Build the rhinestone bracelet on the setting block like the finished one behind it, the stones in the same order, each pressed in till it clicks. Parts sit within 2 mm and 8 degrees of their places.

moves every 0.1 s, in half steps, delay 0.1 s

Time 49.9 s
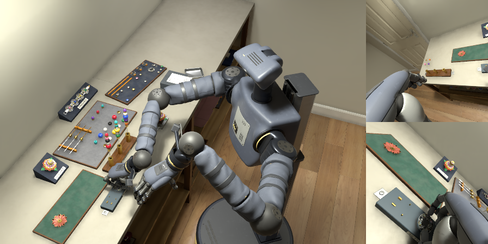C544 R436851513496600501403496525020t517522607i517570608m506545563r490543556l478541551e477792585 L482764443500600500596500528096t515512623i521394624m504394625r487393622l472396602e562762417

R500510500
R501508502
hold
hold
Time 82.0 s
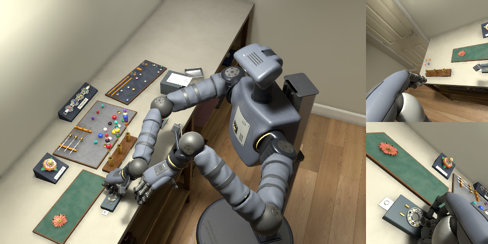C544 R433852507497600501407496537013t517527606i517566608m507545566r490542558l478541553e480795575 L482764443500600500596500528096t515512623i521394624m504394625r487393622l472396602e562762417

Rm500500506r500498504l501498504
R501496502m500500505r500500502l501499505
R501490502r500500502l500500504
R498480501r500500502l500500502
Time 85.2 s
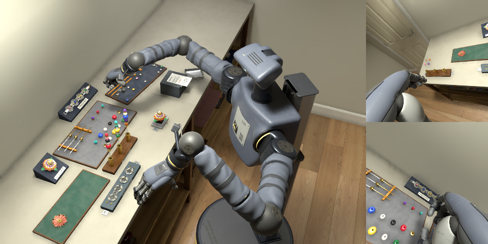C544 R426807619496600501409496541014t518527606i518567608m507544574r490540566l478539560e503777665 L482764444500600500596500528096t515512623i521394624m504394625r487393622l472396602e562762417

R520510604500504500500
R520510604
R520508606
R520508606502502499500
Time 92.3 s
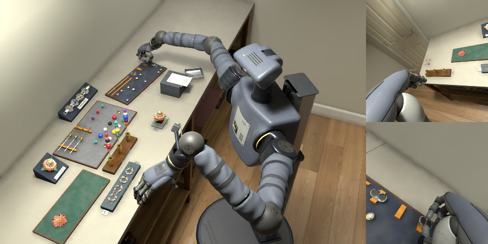C544 R449850734497600502415496552006t518532606i518561608m507544565r490541558l478541552e539788682 L482763444500600500596500528096t515512623i521394624m504394625r487393622l472396602e563761417

Re501530497
Re500530496
Re500526496
Re499532494
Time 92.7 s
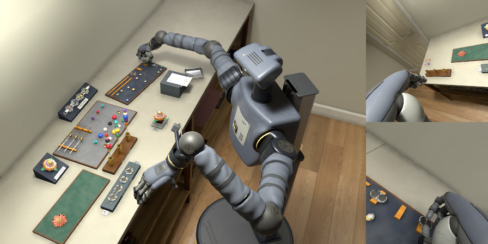C544 R449850734497600502415496552006t518532606i518561608m507544565r490541558l478541552e540794681 L482764444500600500596500528096t515512623i521394624m504394625r487393622l472396602e563761417

Re496534493
Re493536490
Re492538488
Re490532489
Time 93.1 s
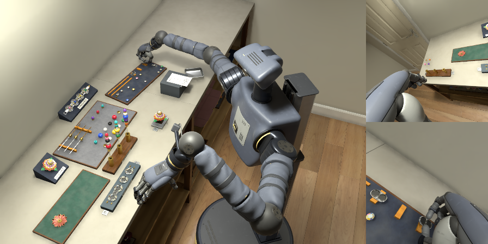C544 R449850734497600502415496552006t518532606i518561608m507544565r490541558l478541552e539801679 L482764444500600500596500528096t515512623i521394624m504394625r487393622l472396602e563761417

hold
hold
hold
R502482495e508486507
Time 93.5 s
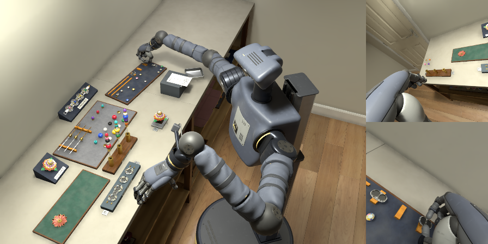C544 R449850734497600502415496552006t518532606i518561608m507544565r490541558l478541552e538805678 L482764444500600500596500528096t515512623i521394624m504394625r487393622l472396602e563761417

R502464486e517476512
R503448465e528472515
R503440443e536476514
R504436422
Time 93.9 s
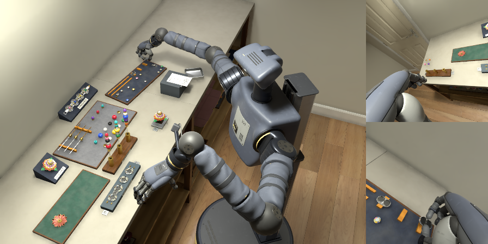C544 R449842728497600502415496552006t518532606i518561608m507544565r490541558l478541552e542801680 L482764444500600500596500528096t515512623i521394624m504394625r487393622l472396602e563761417

R506438412
R506446408497500499500
R504452403e511508499
R505456400e504508498
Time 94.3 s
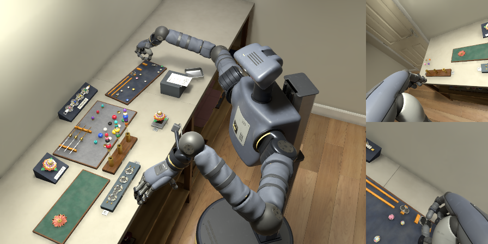C544 R450829709497600502415496552006t518532606i518561608m507544565r490541558l478541552e549801681 L482764444500600500596500528096t515512623i521394624m504394625r487393622l472396602e563761417

R504458398e497502499
R503464396e494494501
R502468394e487488502
R499472394499498498500e481484503
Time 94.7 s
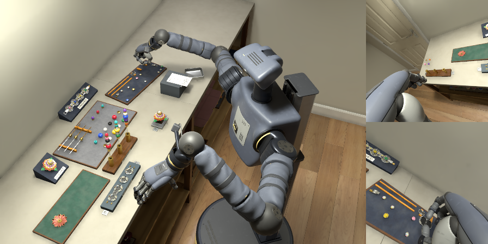C544 R451820687497600502415496552006t518532606i518561608m507544565r490541558l478541552e549802681 L482764444500600500596500528096t515512623i521394624m504394625r487393622l472396602e563761417

R499476394
R501480393
R503482392498498501500
R503484392
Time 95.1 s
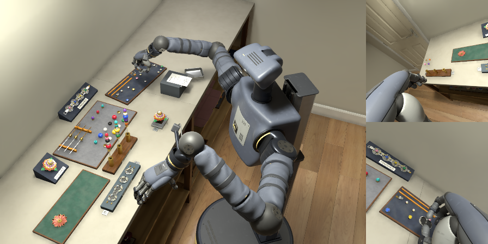C544 R451815663497600502414496551006t518532606i518561608m507544565r490541558l478541552e544796682 L482764444500600500596500528096t515512623i521394624m504394625r487393622l472396602e563761417

R504484394499498498500
R506486393499496498500
R507488392
R510488393
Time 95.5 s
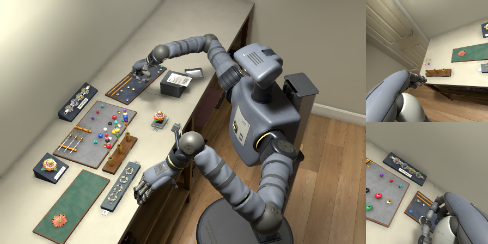C544 R453812639497600502413496550006t518532606i518561608m507544565r490541558l478541552e535784681 L482764444500600500596500528096t515512623i521394624m504394625r487393622l472396602e563761417

R514490393499498498500
R516488392
R517488394498496501500e432426453
R519490393e433426444
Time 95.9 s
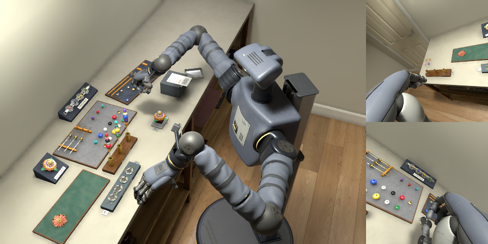C544 R456810616497600502413497549006t518532606i518561608m507544565r490541558l478541552e520769675 L482764444500600500596500528096t515512623i521394624m504394625r487393622l472396602e563761417

R519490393e430430434
R519494393499496498500e431434422
R516498392e435440416
R512504392500496500500e436450405
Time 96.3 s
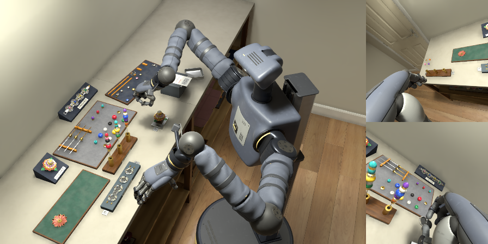C544 R460808592497600502411496546006t518532606i518561608m507544565r490541558l478541552e505753660 L482764444500600500596500528096t515512623i521394624m504394625r487393622l472396602e563761417

R506510393498496501500e440462396
R499518394497496499500e446474393
R491526395499496498500
R482532400500496500500
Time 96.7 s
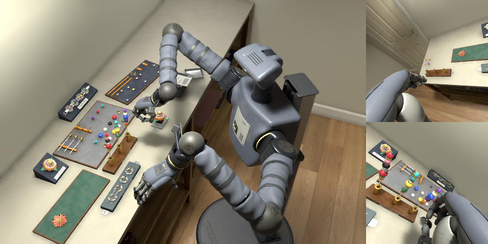C544 R461811568497600502410497544006t518532606i518561608m507544565r490541558l478541552e491744638 L482764443500600500596500528096t515512623i521394624m504394625r487393622l472396602e563761417

R475538403498496501500
R469544408498496501500
R463548411498496501500e473524409
R461552415498496501500
